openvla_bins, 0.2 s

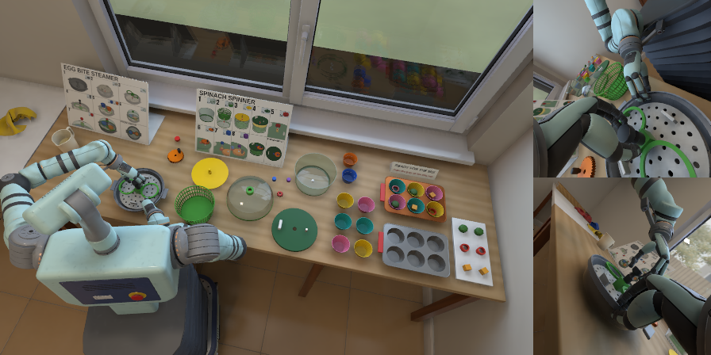R -491 126 1438, -25 15 96, -45 -89 3, 3, tips 13 33 104, 16 47 104, 4 49 105. L -544 21 1430, -4 51 86, -97 -23 9, 38, tips 13 -14 104, 18 -64 106, 3 -64 105. Base. Camera 1354, 3 -51 -86

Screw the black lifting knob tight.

128 128 128 128 128 128 0 128 128 128 128 128 128 128 128 128 128 128 128 131 83 53 122 128 128 128 128 128 128 129 128 128 128 128 128
